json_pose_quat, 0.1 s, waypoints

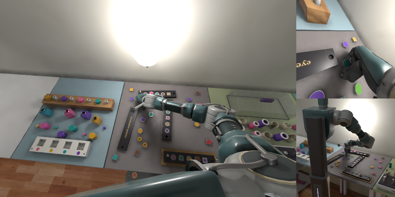R 529 -33 -1, 0 0 -100, 93 35 0, 14, tips 17 27 106, 18 67 107, 7 43 72, -10 40 63, -21 39 57. Base. Camera 121 -15 753, 52 -9 -85, -17 -99 0
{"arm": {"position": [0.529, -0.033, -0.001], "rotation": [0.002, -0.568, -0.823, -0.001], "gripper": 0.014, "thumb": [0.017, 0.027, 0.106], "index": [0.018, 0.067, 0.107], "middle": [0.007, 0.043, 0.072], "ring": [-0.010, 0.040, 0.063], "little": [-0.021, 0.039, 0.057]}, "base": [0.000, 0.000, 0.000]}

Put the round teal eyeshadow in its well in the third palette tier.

{"arm": {"rotation": [0.001, -0.573, -0.819, 0.000], "gripper": 0.000, "thumb": [0.018, 0.031, 0.105], "index": [0.018, 0.062, 0.105], "middle": [0.007, 0.043, 0.070], "ring": [-0.010, 0.040, 0.061], "little": [-0.021, 0.039, 0.056]}, "base": [-0.001, 0.000, 0.000]}
